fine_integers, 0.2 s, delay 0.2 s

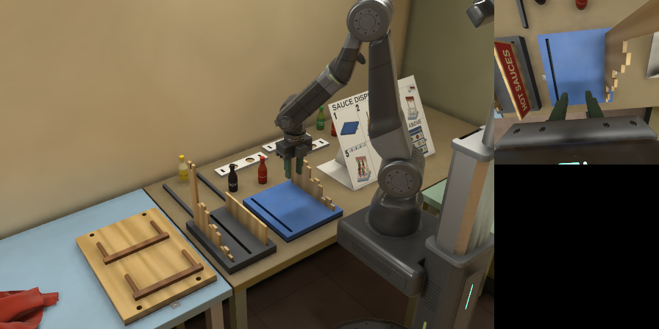R 367 133 989, 0 0 -100, 0 -100 0, 33. Base. Camera -660 986 1844, 71 -47 -53, -56 -83 -3
36651,13340,98851,31389,11,38,3327,0,0,0

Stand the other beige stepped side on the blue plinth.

35875,23417,98887,31449,5,-9,3328,2,12,0
